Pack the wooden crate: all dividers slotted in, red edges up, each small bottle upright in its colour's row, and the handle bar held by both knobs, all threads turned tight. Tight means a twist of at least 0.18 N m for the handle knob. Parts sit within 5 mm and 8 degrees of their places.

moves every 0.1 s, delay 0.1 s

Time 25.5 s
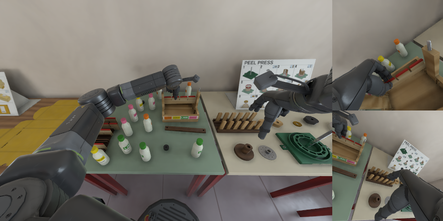C544 R577572310500600500535500594096t515488623i524605624m506606625r490540566l479539559e626518232 L517603384505600506497506400000t514461624i523445625m506446625r490458558l479459552e439570331

hold
L500499501499500499500
L500500502498499498500
L499501502498499498500
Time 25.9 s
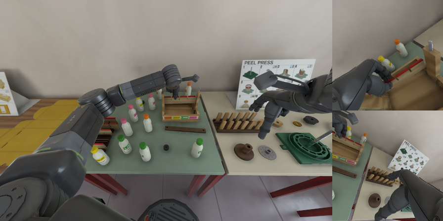C544 R577572310500600500535500594096t515488623i524605624m506606625r490540566l479539559e626518232 L517603385506600504498505400000t514461624i523445625m506446625r490458558l479459552e439570331

L499502500
L499502499500500500500
L500502499500500501500
L501502499500500502500
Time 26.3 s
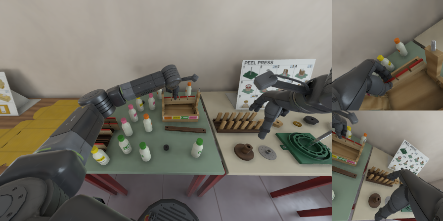C544 R577572310500600500535500594096t515488623i524605624m506606625r490540566l479539559e626518232 L516604385507600503498504400000t514461624i523445625m506446625r490458558l479459552e439570330

L501501499500500503500
L501501499
L500502499
L500502499
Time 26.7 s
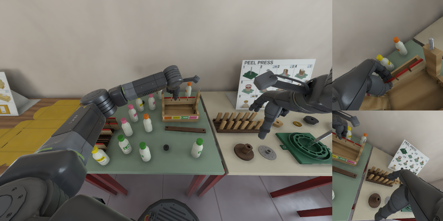C544 R577572310500600500535500594096t515488623i524605624m506606625r490540566l479539559e626518232 L517605385504600503498503400000t514461624i523445625m506446625r490458558l479459552e440570331

L499502499
hold
hold
hold
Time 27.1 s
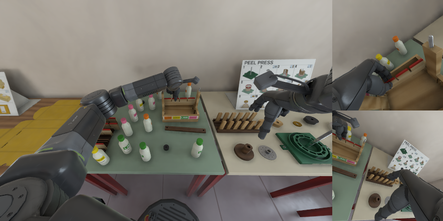C544 R577572310500600500535500594096t515488623i524605624m506606625r490540566l479539559e626518232 L517606385504600503498503400000t514461624i523445625m506446625r490458558l479459552e440571331

L500506499
L500514499e499504499
L500520499
L499518500501500500500
L499517499
